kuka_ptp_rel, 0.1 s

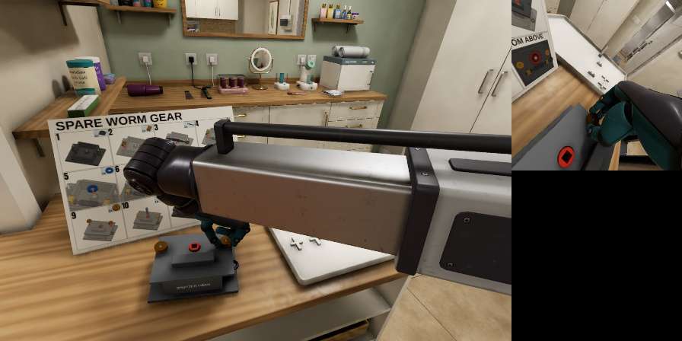R joints -69 83 207 -26 -109 133, 347 544 908, 0 0 -100, 40 -92 0, 17, tips 14 29 122, 24 62 123, 6 61 123, -8 29 64, -17 31 57. Torso joints 696. Base. Camera -36 476 1297, 87 3 -50, 6 -100 4

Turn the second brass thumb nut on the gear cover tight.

PTP_REL {A1 -0.07, A2 -0.01, A3 -0.7, A4 -0.21, A5 0.22, A6 -0.38}
GRIP(2.2)
SET_thumb({thumb_x -2.0, thumb_y -5.9, thumb_z 2.0})
SET_index({index_x 0.7, index_y 3.8, index_z 1.0})
SET_middle({middle_x 0.0, middle_y 2.1, middle_z 1.1})
SET_ring({ring_x 0.2, ring_y -1.0, ring_z 1.2})
SET_little({little_x 0.4, little_y 0.0, little_z -0.9})
